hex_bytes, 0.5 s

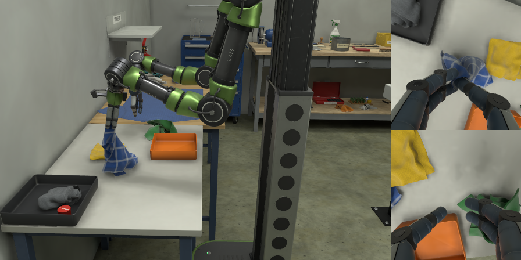R -270 539 1589, -1 100 0, 10 1 100, 26, tips 0 -22 145, 12 21 147, -12 21 147. L -310 478 1254, -20 98 0, -19 -4 98, 0, tips 0 6 146, 12 -5 148, -12 -4 147. Base. Camera 686, 0 37 93, 100 -1 0

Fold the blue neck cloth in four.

800800800800800800CA780080080080080080080080080092E792A398068016EDFFF800800800800800800800800800800800800
